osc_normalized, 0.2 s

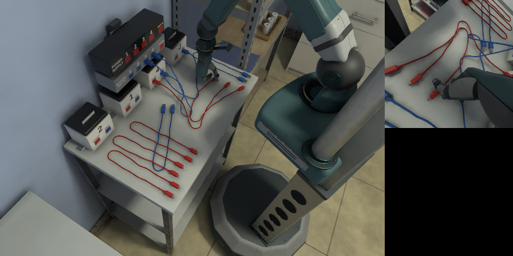R 485 54 26, 14 -58 -80, -19 78 -60, 0, tips 60 54 110, 20 45 120, 5 40 64. Base. Camera -109 656 841, 42 -38 -82, -61 -79 5

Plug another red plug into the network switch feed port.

[0.012, -0.064, -0.057, 0.001, 0.002, -0.170, 1.00, 0.000, 0.000, 0.000, 0.000, 0.000, 0.000, 0.000, 0.000, 0.000, 0.000, 0.000, 0.000]
